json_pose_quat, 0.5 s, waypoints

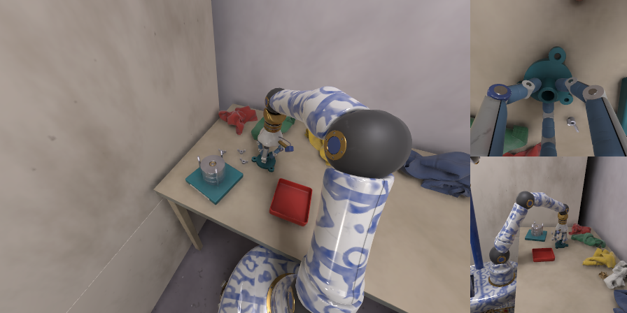R 515 106 35, 1 0 -100, -25 97 0, 24, tips 0 -21 146, 16 10 147, -18 10 146. Base. Camera 19 163 554, 67 10 -73, 15 -99 0
{"arm": {"position": [0.515, 0.106, 0.035], "rotation": [0.006, -0.126, 0.992, -0.001], "gripper": 0.024, "thumb": [0.000, -0.021, 0.146], "index": [0.016, 0.010, 0.147], "middle": [-0.018, 0.010, 0.146]}, "base": [0.000, 0.000, 0.000]}

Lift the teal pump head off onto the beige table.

{"arm": {"position": [0.516, 0.106, 0.039], "rotation": [0.002, -0.122, 0.993, -0.001], "gripper": 0.052, "thumb": [0.000, -0.036, 0.146], "index": [0.032, 0.018, 0.147], "middle": [-0.031, 0.018, 0.146]}, "base": [0.000, 0.000, 0.001]}
